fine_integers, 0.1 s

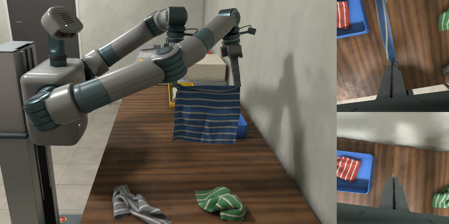R 755 25 310, 23 -1 -97, -2 -100 0, 2. L 500 30 306, 0 -1 -100, -3 -100 1, 2. Base. Camera 449 -1204 676, 2 93 -37, 100 -2 2
75513,2465,31016,31161,-370,3604,220,50049,3005,30627,31347,-419,-30,214,0,0,0

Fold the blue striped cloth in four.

75486,2325,30770,31148,-365,3611,0,50015,2908,30439,31346,-428,-32,225,3,-20,-5
